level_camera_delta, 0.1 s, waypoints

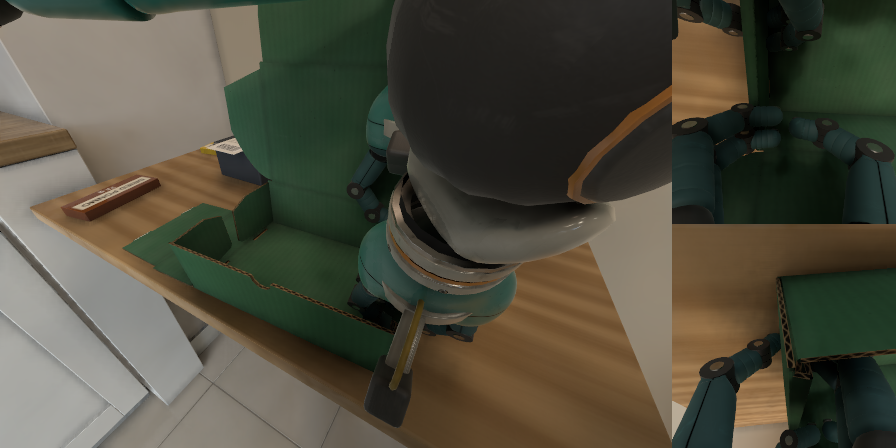R 67 219 155, 8 93 35, -91 -8 41, 5, tips 0 -9 146, 12 12 146, -12 12 145. L 73 169 231, 3 100 5, -90 0 43, 5, tips 0 13 130, 12 -9 127, -12 -10 129. Base. Head 12 35. Camera 241, 0 57 82, 100 0 0

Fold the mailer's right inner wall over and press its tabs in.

R498505500498499501496t500511496i500492497m500491496 L492521504500500503502t500500499i500497505m500498502 B500500500 E499498
